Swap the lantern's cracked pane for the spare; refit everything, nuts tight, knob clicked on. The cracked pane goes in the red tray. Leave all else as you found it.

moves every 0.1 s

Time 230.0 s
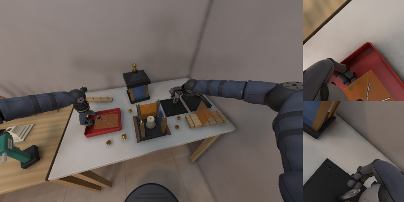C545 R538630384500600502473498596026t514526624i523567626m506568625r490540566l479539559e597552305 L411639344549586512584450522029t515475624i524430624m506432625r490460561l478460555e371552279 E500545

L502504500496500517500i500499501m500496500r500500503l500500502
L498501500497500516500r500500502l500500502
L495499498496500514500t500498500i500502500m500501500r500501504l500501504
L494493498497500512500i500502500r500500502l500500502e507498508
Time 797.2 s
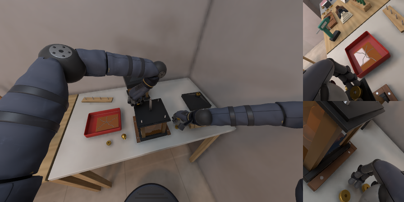C545 R537639337500600501455500589037t514521625i523572626m506573625r490541565l479539559e615552289 L478604350500600500598500522019t515470624i524436625m506436625r490460565l479461559e440531314 E500545

Lt503474490i498512496m499513495l501500497
L500499499500504500500r500500497
L499499499500522500500t503477492m500511496r500500497l500500498
L499500500500543500500t502479493i498510497m500510496l500500498
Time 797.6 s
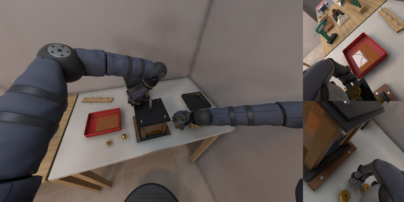C545 R537639337500600501455500589037t514521625i523572626m506573625r490541565l479539559e615552289 L478604350500600500599500516017t515469624i524437625m505437625r490460562l479461556e439530314 E500545

L499500500501553500500t501483495i498508498m501508497r500500497l500499498e476481492
L499499500501555500500t500487496i499506498m501506498l501499498
L499500500500555500500t500490497i499504499m501504499r500499497l500499498
L500500501500555500500t500492498i500503499m500503499l500499498e460490488
